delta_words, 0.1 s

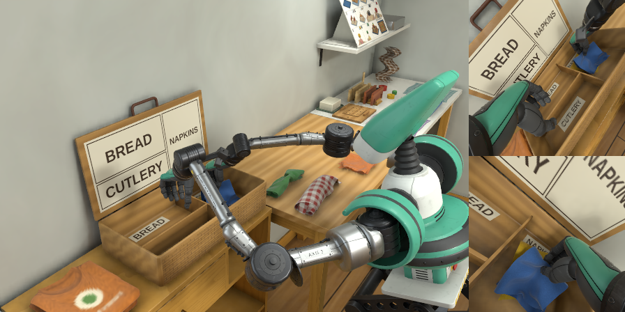R -73 842 1360, -1 100 0, -80 -1 60, 0, tips 14 39 124, 19 54 126, 2 49 126, -12 47 122, -28 48 109. L -150 710 1082, 0 100 0, 48 0 -88, 34, tips 15 -22 124, 21 -71 125, 4 -71 125, -12 -72 121, -27 -74 109. Base. Camera 1712, 0 46 89, 100 0 0

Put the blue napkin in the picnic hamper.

R left 7 down 9 away 5 tipaway 1 tipleft 2t505530486i501482492m503490494r500500500l500500500 L open 1t500500500i500500500m500500500l500500501 B500500500
